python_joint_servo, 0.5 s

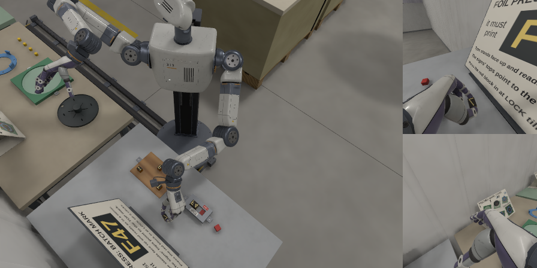R joints 28 123 8 134 77 -88 141, 412 -425 427, 74 -3 -67, 3 -100 9, 96, tips 15 -12 123, 21 106 124, 4 106 125, -13 107 122, -28 104 102. L joints 52 4 -48 73 3 -77 97, 727 4 50, 36 -39 -85, -74 -67 -1, 10, tips 15 -29 124, 15 -63 125, 6 -44 67, -10 -40 59, -21 -40 54. Torso joints 703. Base. Camera 1008 122 1251, -50 0 -86, -9 100 5
right.servo_j([0.481, 2.152, 0.144, 2.334, 1.347, -1.531, 2.468])
right.gripper.move(0.096)
right.move_thumb(0.015, -0.012, 0.123)
right.move_index(0.021, 0.106, 0.124)
right.move_middle(0.004, 0.106, 0.125)
right.move_ring(-0.013, 0.107, 0.122)
right.move_little(-0.028, 0.104, 0.102)
left.servo_j([0.909, 0.070, -0.831, 1.280, 0.046, -1.347, 1.695])
left.gripper.move(0.010)
left.move_thumb(0.015, -0.029, 0.124)
left.move_index(0.015, -0.063, 0.125)
left.move_middle(0.006, -0.044, 0.067)
left.move_ring(-0.010, -0.040, 0.059)
left.move_little(-0.021, -0.040, 0.054)
torso.move(0.703)
base.move(0.000, 0.000, 0.000)

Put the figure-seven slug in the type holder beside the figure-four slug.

right.servo_j([0.481, 2.153, 0.145, 2.334, 1.347, -1.531, 2.469])
left.servo_j([0.896, 0.284, -0.755, 1.434, 0.432, -1.185, 1.255])
left.gripper.move(0.000)
left.move_thumb(0.016, -0.039, 0.122)
left.move_index(0.016, -0.053, 0.123)
left.move_middle(0.006, -0.045, 0.063)
left.move_ring(-0.010, -0.041, 0.058)
left.move_little(-0.021, -0.041, 0.052)
